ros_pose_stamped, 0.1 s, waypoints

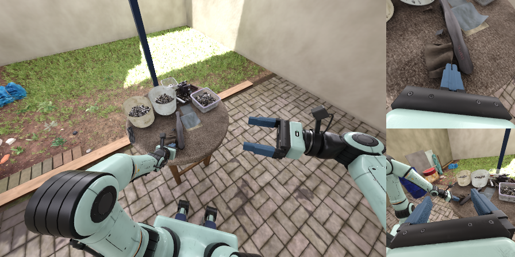R 275 -110 1185, 18 96 -24, 98 -19 -5, 94. L 340 196 858, 71 -5 -71, -6 -100 0, 2. Camera 28 14 1509, 57 12 -81, 21 -98 0
right_pose: {position: {x: 0.2754, y: -0.1101, z: 1.1848}, orientation: {x: -0.616, y: -0.488, z: -0.466, w: 0.407}}
right_gripper: {position: 0.0940}
left_pose: {position: {x: 0.3397, y: 0.1963, z: 0.8581}, orientation: {x: 0.923, y: -0.029, z: 0.382, w: 0.013}}
left_gripper: {position: 0.0017}

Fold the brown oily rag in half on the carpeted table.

right_pose: {position: {x: 0.2754, y: -0.1098, z: 1.1849}, orientation: {x: -0.616, y: -0.488, z: -0.466, w: 0.407}}
left_pose: {position: {x: 0.3424, y: 0.1974, z: 0.8581}, orientation: {x: 0.927, y: 0.002, z: 0.374, w: -0.001}}
left_gripper: {position: 0.0000}
